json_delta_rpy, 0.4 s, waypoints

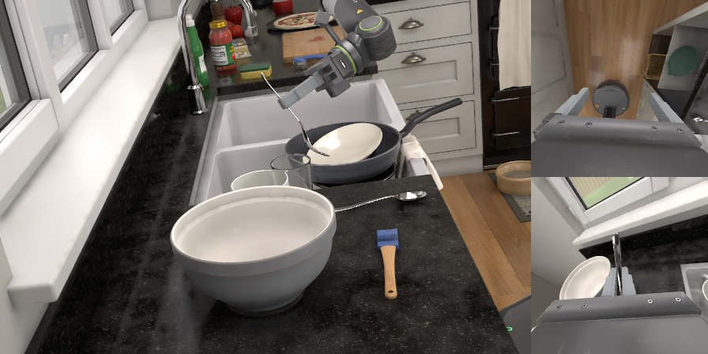R 383 -696 233, 40 -85 -33, -89 -29 -35, 8. L 595 -68 225, 0 0 -100, 0 -100 0, 110. Camera 1678 -660 641, -92 -7 -39, -1 99 -15

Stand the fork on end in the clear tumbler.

{"right": {"position": {"x": -11.2, "y": -41.2, "z": -1.2}, "rotation": {"roll": -0.7, "pitch": 18.0, "yaw": 17.4}, "grip": 0.00}, "left": {"position": {"x": 0.5, "y": 0.5, "z": 0.1}, "rotation": {"roll": -0.1, "pitch": 0.0, "yaw": 0.0}}}
